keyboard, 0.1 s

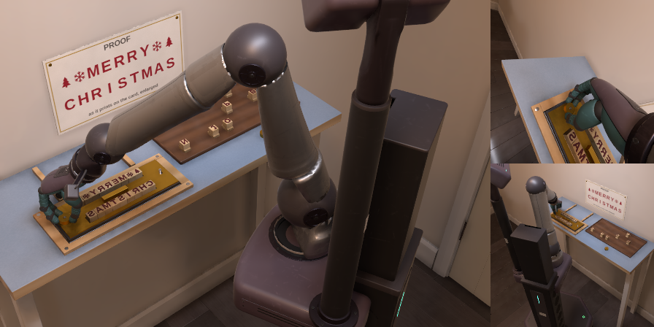R -352 981 940, 0 100 -1, -97 0 25, 18, tips 13 31 124, 25 63 125, 6 63 125, -10 42 56, -22 41 51. Base. Camera 1013, 1 66 75, 100 -2 0

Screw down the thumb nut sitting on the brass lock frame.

> s1 e7 x15
